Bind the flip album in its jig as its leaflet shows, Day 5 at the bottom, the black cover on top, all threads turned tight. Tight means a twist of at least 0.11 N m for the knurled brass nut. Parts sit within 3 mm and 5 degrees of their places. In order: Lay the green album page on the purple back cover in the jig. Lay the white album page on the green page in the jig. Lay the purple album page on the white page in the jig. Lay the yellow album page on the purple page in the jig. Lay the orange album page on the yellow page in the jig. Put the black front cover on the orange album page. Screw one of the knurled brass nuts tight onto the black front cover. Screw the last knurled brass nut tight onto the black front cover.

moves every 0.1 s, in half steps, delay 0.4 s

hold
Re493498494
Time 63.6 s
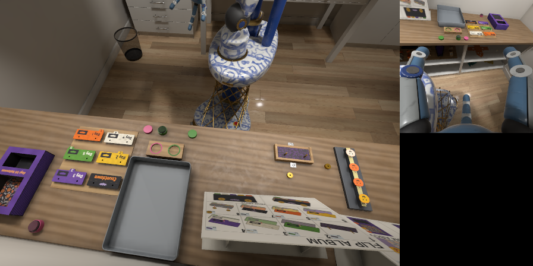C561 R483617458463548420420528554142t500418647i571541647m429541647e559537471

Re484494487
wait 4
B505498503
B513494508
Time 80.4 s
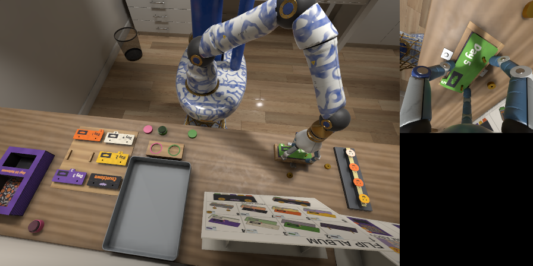C561 R594677321499600500487500401079t500467647i546529646m454529646e556565373

R494460499t500498500i503502500m497502500
R470444503t500488499i507503500m493503500
R438440508t500483499i505501500m495501500
R405460511i502499500m497499500e448446519
R381484511t500493500i499498500m501498500e443450513
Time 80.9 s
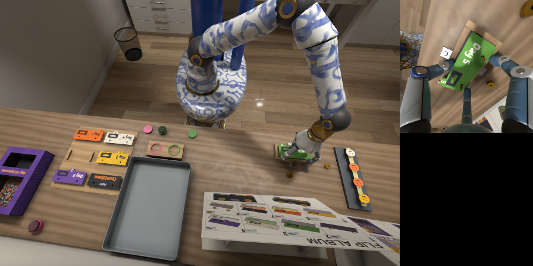C561 R593674320499600500487500401083t500464647i548530646m452530646e555563374

R371498512i497498500m503497500e438456508
R367500514i496497500m504497500e436460504
R367498515i496497500m504497500e436464504
R367498515502498502500i496497500m504497500e436468502
R367500514i497498500m504498500e438474502
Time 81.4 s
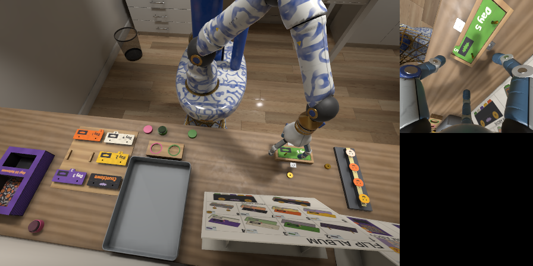C561 R572665322500600499487499401100t500447646i552531647m448531647e540549377

R367500514e440478502
R367500512e442480501
R367500512e446484499
R367500514e450488499
R367500514e453492496
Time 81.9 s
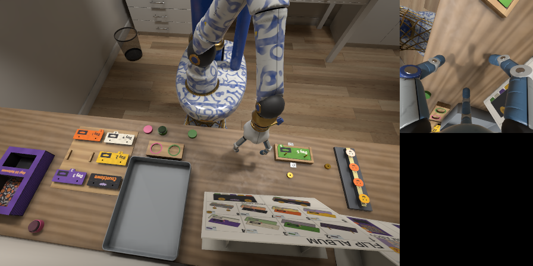C561 R538665325500600500488500401091t500447647i547527646m453527647e523541378

R367500512e457496492
R367500512e461498488
R367500514e462502481
R367500514500500502500e464506475
R365502515e465510467
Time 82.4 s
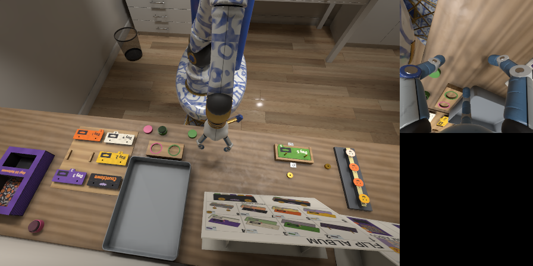C561 R503664328500600500488500401090t500447647i546527646m454527647e509538378

R365502515502500502500
R365500515
R365500513
R365500515
R367500514500500502500
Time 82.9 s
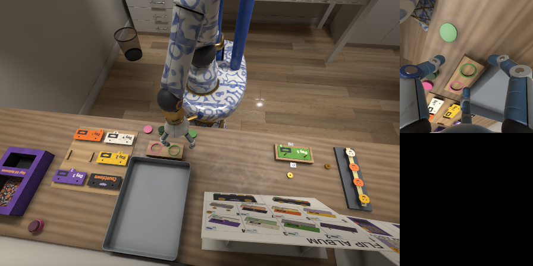C561 R472664331500600499488500401090t500447647i546527646m454527647e501538373

R367500514
R367502514e432538462
R371504514e428542465
R381508513e427544471
R409528511
